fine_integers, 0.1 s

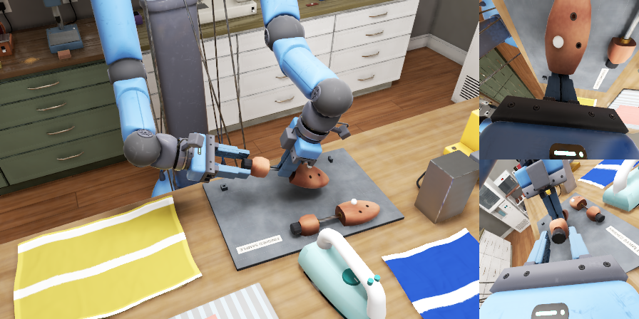R 515 -96 140, 33 88 -34, 84 -44 -33, 39. L 549 -6 110, -28 -26 -93, 90 -40 -16, 7. Base. Camera 1121 -423 733, -68 36 -64, 49 87 -3
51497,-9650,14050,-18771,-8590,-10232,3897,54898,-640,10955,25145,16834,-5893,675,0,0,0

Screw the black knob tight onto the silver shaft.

51280,-10095,14214,-18774,-8590,-10230,3897,54892,-637,11047,25143,16830,-5901,0,1,4,3
